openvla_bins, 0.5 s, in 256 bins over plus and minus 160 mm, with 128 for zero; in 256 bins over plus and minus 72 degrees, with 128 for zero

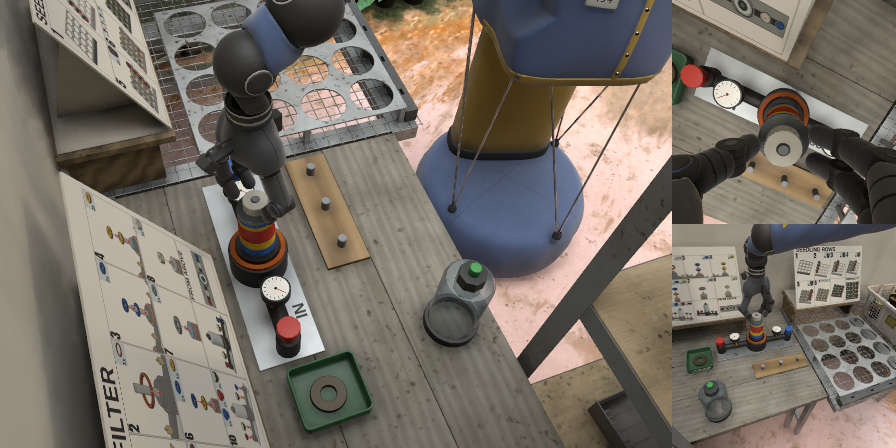R -122 -39 970, -7 56 83, -68 -63 37, 46, tips 0 -35 176, 15 34 178, -15 34 178. Base. Camera 981, 7 -56 -82

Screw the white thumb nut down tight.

128 128 128 128 131 132 41 128 137 128 128 120 128 128 120 128 128 128 128
